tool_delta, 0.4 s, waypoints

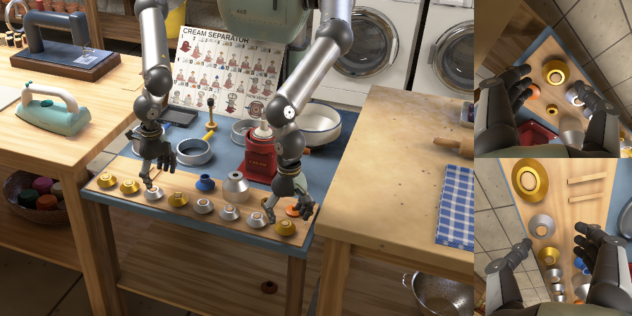R -241 942 1246, 1 100 4, 45 -4 89, 70, tips 0 -44 145, 23 43 147, 0 43 147, -23 43 146. L 129 951 1078, 2 100 1, -93 3 -37, 69, tips 0 44 145, 23 -43 147, 0 -43 147, -23 -43 147. Base. Camera 1010, 0 58 82, 100 1 0

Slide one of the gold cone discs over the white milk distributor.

R506477505501500500501t500500500i500500499m500500500r500500500 L500501500500500500501t500500500i500500500m500500500r500500500 B500500500
